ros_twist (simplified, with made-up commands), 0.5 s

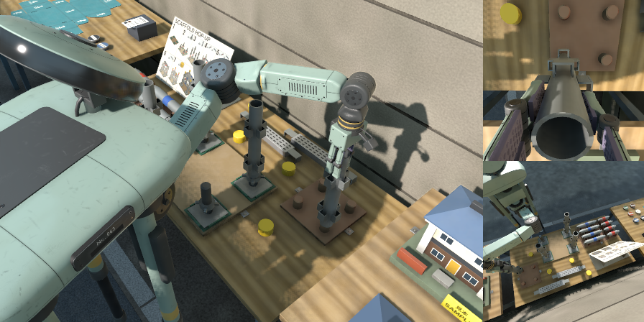R 616 -353 984, 0 0 -100, 95 -31 0, 41. Base. Camera -206 -552 1770, 61 39 -69, 54 -84 0

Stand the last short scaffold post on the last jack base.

twist: {linear: {x: -0.057, y: 0.131, z: 0.115}, angular: {x: 0.00, y: 0.00, z: 0.00}}
gripper: {position: 0.032}
cmd_vel: {linear: {x: 0.000, y: 0.000}, angular: {z: 0.000}}
